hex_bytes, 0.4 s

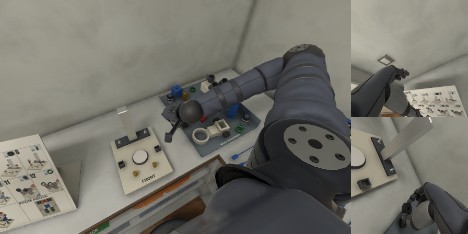R -4 549 419, 20 95 24, -78 0 63, 14, tips 15 27 124, 16 67 125, 7 45 63, -10 43 55, -22 42 50. L -475 201 177, 0 100 0, 65 0 -76, 96, tips 15 12 123, 21 -106 124, 4 -106 125, -13 -107 122, -28 -104 102. Base. Head -40 50. Camera 645, 0 77 64, 100 0 0

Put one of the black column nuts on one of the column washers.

C5C8D86477D184A795FFC800800800800800800800800800800800800800800800800800800800800800000800800800800800800800800800800800800800800800800800800800800
